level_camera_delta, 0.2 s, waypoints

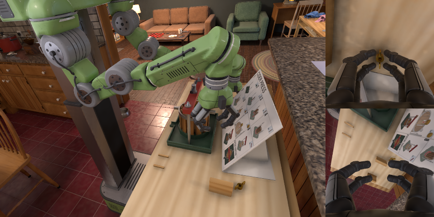R 120 394 433, 0 100 0, 99 0 16, 34, tips 18 -25 131, 18 25 131, -18 24 130, -18 -25 130. L 342 634 888, 0 100 -1, 100 0 2, 16, tips 18 16 146, 18 -16 146, -18 -16 146, -18 16 147. Base. Camera 668, -6 58 81, 99 11 0

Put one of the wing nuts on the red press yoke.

R500500500500500500499t500500500i500500500m500500500r500500500 L500502500500500500501t500500500i500500500m500500500r500500500 B500500500
